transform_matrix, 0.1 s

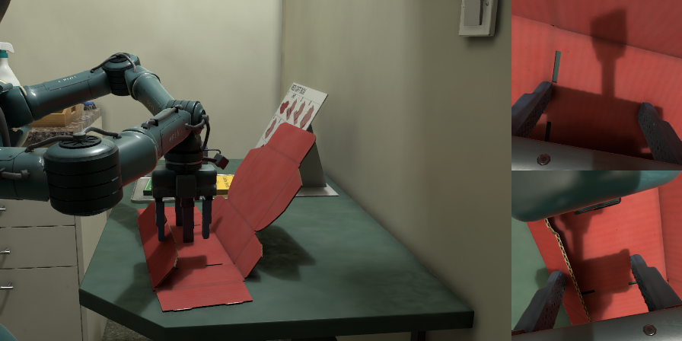R 463 -50 851, -2 0 -100, 99 12 -2, 69. L 464 77 815, 1 0 -100, 15 -99 0, 91. Base. Camera 467 -985 1185, 13 96 -23, 99 -13 1
right matrix: -0.119 0.993 -0.018 0.463 0.993 0.119 -0.004 -0.050 -0.002 -0.019 -1.000 0.851; gripper: 0.069
left matrix: 0.989 0.150 0.006 0.464 0.150 -0.989 0.001 0.077 0.007 0.000 -1.000 0.815; gripper: 0.091
base: 0.000 0.000 0.000

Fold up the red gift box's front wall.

right matrix: -0.120 0.993 -0.013 0.450 0.993 0.120 -0.004 -0.052 -0.002 -0.013 -1.000 0.861
left matrix: 0.989 0.145 0.003 0.463 0.145 -0.989 0.004 0.079 0.003 -0.003 -1.000 0.806; gripper: 0.092
